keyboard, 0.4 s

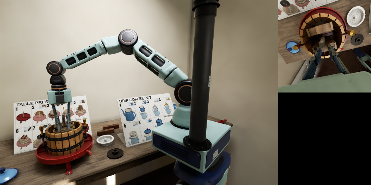R -376 289 665, 0 100 0, 89 0 47, 27. Base. Camera 481, 0 19 98, 100 1 0

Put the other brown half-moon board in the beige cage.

> f7 x27
